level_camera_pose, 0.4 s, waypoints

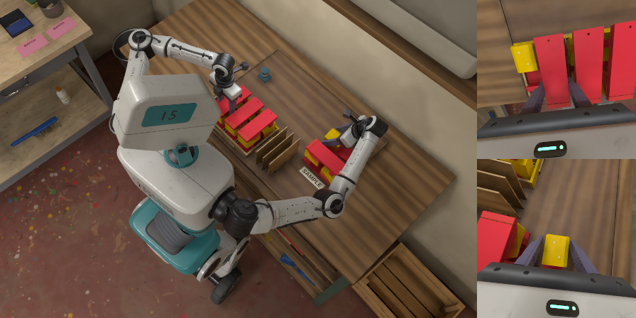R 340 1395 773, -37 87 34, 68 0 73, 69. L -67 1346 881, 0 100 0, 67 0 -74, 55. Base. Camera 1458, -1 90 44, 100 2 0
R585849443463587534568500573069 L483836470500600500567500426055 B500500500

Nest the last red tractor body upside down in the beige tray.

R585848443463587534568500573045 L483836470500600500567500426070
